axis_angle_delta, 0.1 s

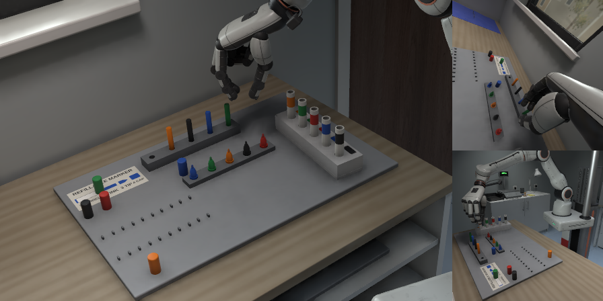R 728 200 152, 1 5 -100, 51 86 5, 21, tips 21 45 177, 34 88 179, 9 88 178, -14 58 94, -31 55 84. Base. Camera -476 557 858, 80 -20 -56, -30 -95 -9

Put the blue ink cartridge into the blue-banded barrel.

position: 2.9 4.3 -1.1; rotation: 0.03 -0.38 -0.92 2.7; gripper: 2.2; thumb: 0.0 0.0 0.0; index: 0.0 0.0 0.0; middle: 0.0 0.0 0.0; ring: 0.0 0.0 0.0; little: 0.0 0.1 -0.1
base: 0.0 0.0 0.0
